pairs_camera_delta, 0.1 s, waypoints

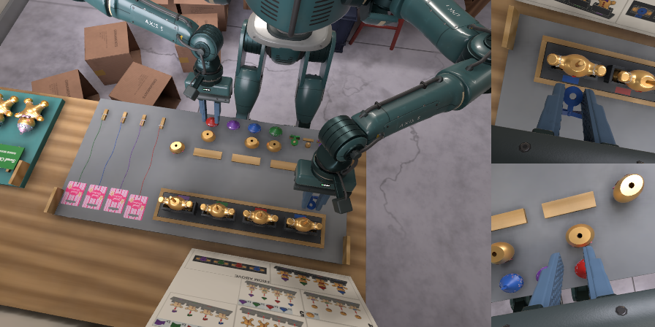R -97 -128 735, -6 65 76, -99 -15 5, 25. L 151 91 603, -5 64 77, -99 -15 6, 21. Base. Camera 746, 1 -35 -94

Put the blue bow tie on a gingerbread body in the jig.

R: position x=+0 y=+1 z=+1 | L: position x=-2 y=+9 z=-5 rotation rx=-0.5 ry=+0.2 rz=-0.1 grip=-21 | base forward=+0 left=+0 turn_left=+0.0
